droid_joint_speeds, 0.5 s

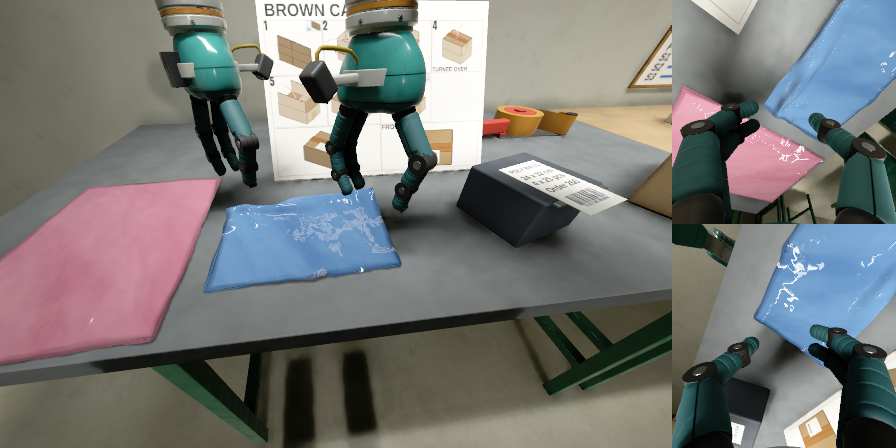R joints 82 41 -69 97 86 -93 35, 430 -87 82, -11 -4 -99, 80 59 -12, 56, tips 0 -37 146, 12 36 147, -12 36 147. L joints 84 37 -68 76 87 -90 92, 510 90 80, -12 -3 -99, -80 -59 11, 55, tips 0 37 145, 12 -36 146, -12 -35 147. Torso joints 474. Base. Head -7 40. Camera 192 -11 235, 76 -9 -65, -12 -99 0

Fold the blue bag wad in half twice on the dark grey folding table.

[-0.04, 0.09, -0.02, 0.39, -0.09, 0.04, -0.41, 0.56, 0.000, 0.000, 0.000, 0.000, 0.000, 0.000, 0.000, 0.000, 0.000, 0.01, 0.02, -0.03, 0.08, -0.06, 0.06, 0.76, 0.56, 0.000, 0.000, 0.000, 0.000, 0.000, 0.000, 0.000, 0.000, 0.000, -0.001, 0.000, 0.000, 0.000, 0.00, 0.00]
